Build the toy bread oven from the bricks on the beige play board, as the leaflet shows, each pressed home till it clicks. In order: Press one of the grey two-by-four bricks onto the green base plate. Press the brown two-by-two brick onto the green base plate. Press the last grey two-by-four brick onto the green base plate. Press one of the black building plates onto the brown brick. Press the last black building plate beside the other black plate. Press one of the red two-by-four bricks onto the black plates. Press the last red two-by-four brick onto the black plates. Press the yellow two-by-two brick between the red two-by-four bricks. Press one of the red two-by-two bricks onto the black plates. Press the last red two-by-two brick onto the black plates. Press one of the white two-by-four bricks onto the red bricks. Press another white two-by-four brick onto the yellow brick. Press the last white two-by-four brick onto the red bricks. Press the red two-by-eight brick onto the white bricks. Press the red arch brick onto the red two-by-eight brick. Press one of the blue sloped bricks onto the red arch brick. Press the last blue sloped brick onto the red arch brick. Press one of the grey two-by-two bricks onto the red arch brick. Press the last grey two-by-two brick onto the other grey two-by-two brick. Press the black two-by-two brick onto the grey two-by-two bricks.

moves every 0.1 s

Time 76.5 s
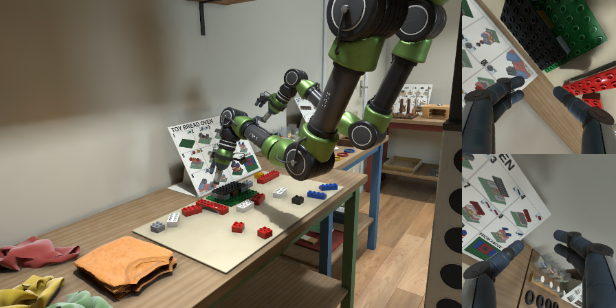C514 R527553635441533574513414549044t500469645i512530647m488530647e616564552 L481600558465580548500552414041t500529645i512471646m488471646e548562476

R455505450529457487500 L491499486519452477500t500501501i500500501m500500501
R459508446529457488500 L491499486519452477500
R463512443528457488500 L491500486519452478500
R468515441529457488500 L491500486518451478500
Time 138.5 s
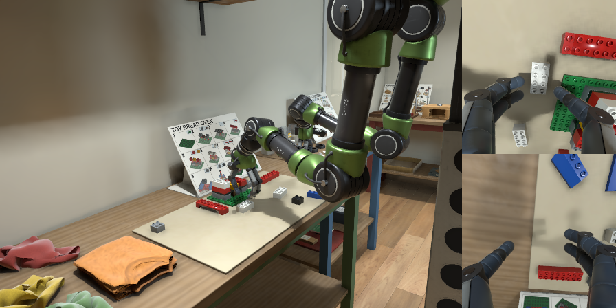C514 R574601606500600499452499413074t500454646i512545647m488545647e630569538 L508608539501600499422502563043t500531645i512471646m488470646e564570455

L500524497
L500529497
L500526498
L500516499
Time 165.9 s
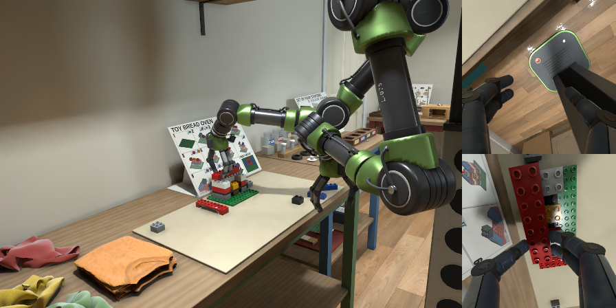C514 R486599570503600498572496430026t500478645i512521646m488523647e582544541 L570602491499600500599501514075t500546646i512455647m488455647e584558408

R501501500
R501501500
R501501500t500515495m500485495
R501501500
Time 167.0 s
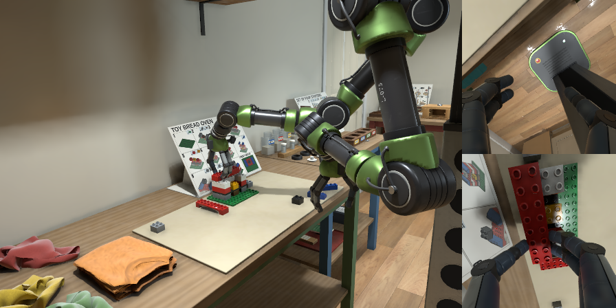C514 R486600569503600498571497430027t500477645i512521647m488523647e582544541 L570602491499600500599501514075t500546646i512455647m488455647e584558409

R501499500t500498500i500502500m500502500
R501492500t500497500i500503500m500503500
R501485501t500496500i500504500m500504500
R501481506500499501500t500493500i500507500m500506500
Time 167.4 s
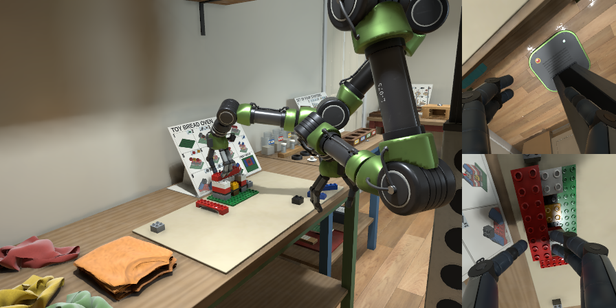C514 R486597570503600498571497430035t500473645i512525647m488527647e582544541 L570602491499600500599501514075t500546646i512455647m488455647e584558409

R501483514501497501500
R499490525501494502500
R498497533502493502500i500502500
R499504527501494502500
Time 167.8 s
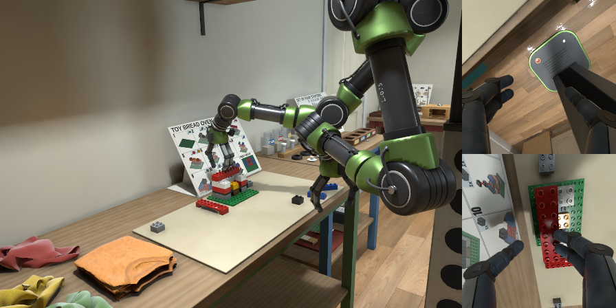C514 R486594576501600499575499433044t500469645i512530647m488530647e582543544 L570602491499600500599501514075t500546646i512455647m488455647e584558408

R500509516i500501500
R501514505
R502517501
R503520499m500501500
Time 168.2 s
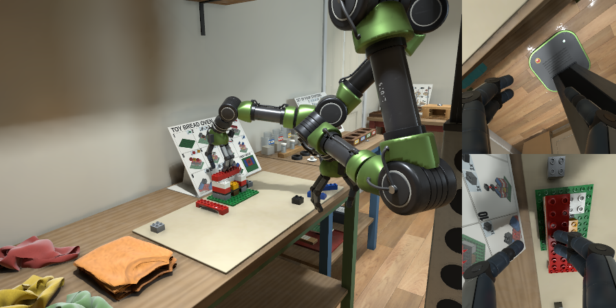C514 R486597580500600500577500436043t500468645i512529646m488529646e582543546 L570602490499600500599501514075t500546646i512455647m488455647e584557408

R503524500
R502525500i500502502m500503501
R503526500m500503502
R503526500i500503503
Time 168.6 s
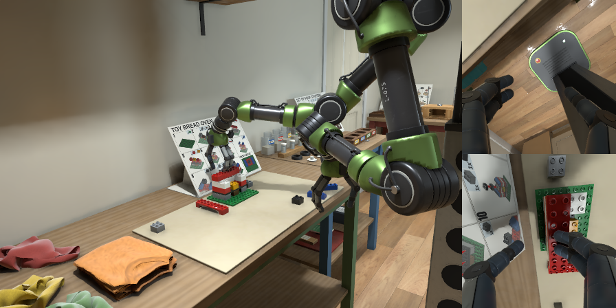C514 R485597580501600499577498436044t500468645i512530644m488529645e580541546 L571602490499600500599501514075t500546646i512455647m488455647e584557409

Rm500503503
Ri500503504
Rm500503504
Ri500503504m500504504
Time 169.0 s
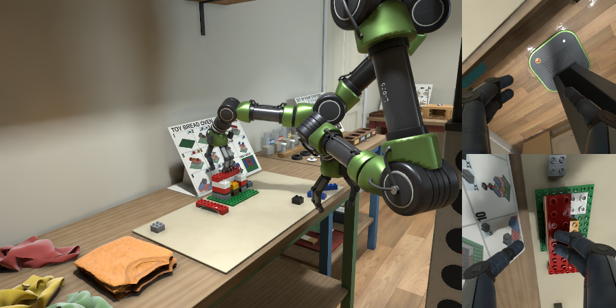C514 R485598580502600498577498436044t500468645i512530645m488530645e580541547 L571602490499600500599501514075t500546646i512455647m488455647e584558409

Ri500503504
R504516499i500503504
R504502499i500503504
R504493499i500504504
R503487499m500505503
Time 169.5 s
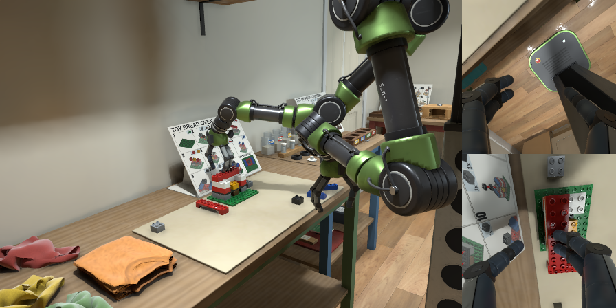C514 R485597580502600499577498436044t500468645i512530648m488530648e581542546 L570602490499600500599501514075t500546646i512455647m488455647e584558409

R503486499m500505501
R503488498m500502500
Ri500499498m500498498
Ri500498497m500497498
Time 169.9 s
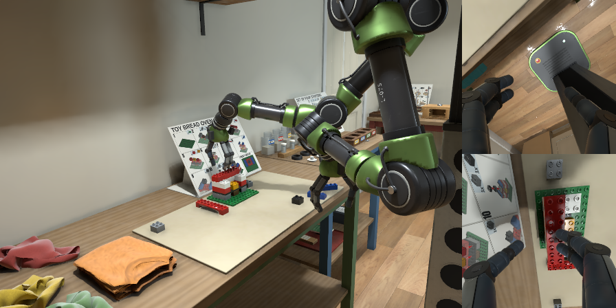C514 R486593580500600500577500436047t500468645i512533649m488533649e582543545 L570602491499600500599501514075t500546646i512455647m488455647e584558408

Ri500498497
Rm500499499
hold
hold
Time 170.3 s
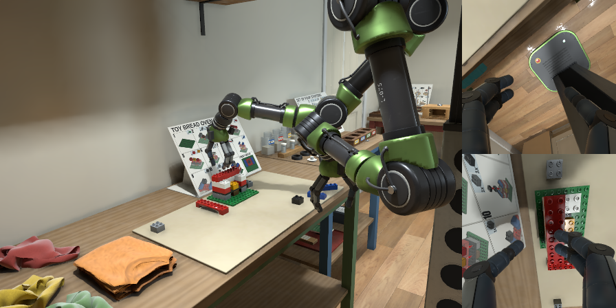C514 R486593580500600500577500436045t500468645i512531647m488531647e582543545 L570602491499600500599501514075t500546646i512455647m488455647e584558409

R502495498t500492500i500508500m500508500
R501492496t500483500i500517500m500517500
R499490488t500476500i500524500m500524500
R498490481t500475500i500527500m500526500
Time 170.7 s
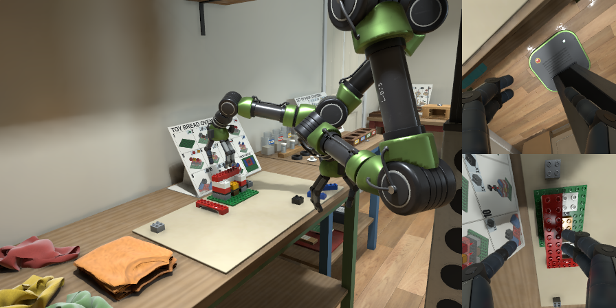C514 R486592579500600500576500436066t500458646i512541647m488541647e582543545 L570602491499600500599501514075t500546646i512455647m488455647e584558408

R497492474t500473500i500523500m500528499
R498496471t500480500i500519500m500521499
R498499470i500513499
R497502470t500495499
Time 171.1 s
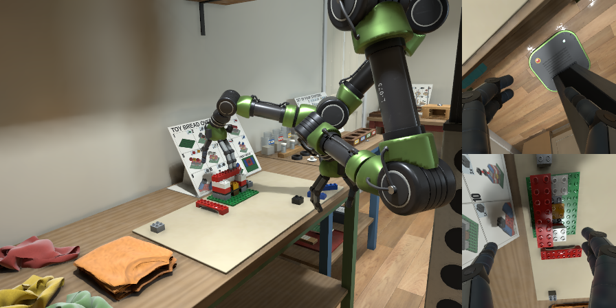C514 R484590571500600500577500436126t500428646i512570647m488572647e582544541 L570602491499600500599501514075t500546646i512455647m488455647e584558408

R497504471
R497506470
R498507471
R498508471
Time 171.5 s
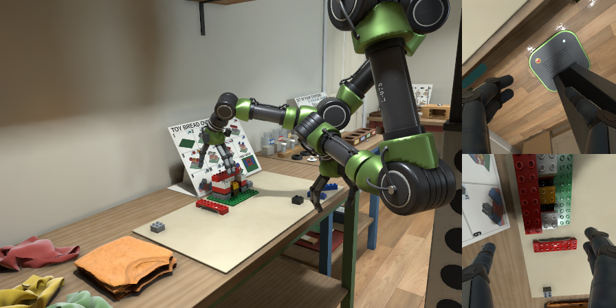C514 R482592560500600500576500436126t500425645i512574646m488574646e581544537 L570602491499600500599501514075t500546646i512455647m488455647e584558408

R498510472
R498511472
R498513473
R498515474499500500500
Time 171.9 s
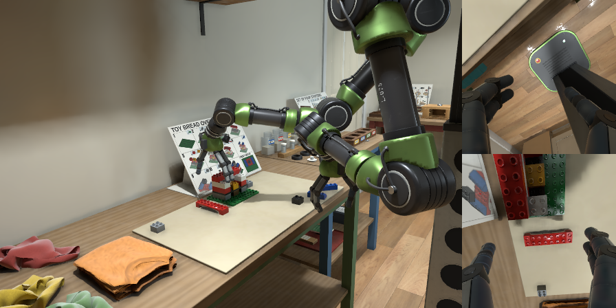C514 R481595552501600500576500436126t500425645i512574646m488574646e580543533 L570602491499600500599501514075t500546646i512455647m488455647e584558408

R498517476
R498519478
R499522481
R499523485
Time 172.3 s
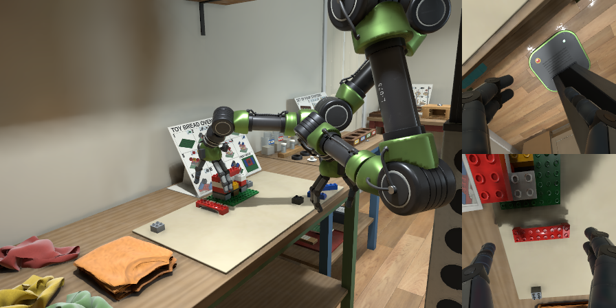C514 R480601544501600499576499436126t500425645i512574646m488574646e579542530 L570602491499600500599501514075t500546646i512455647m488455647e584558409

R500520490
R500516495
R501509498
hold
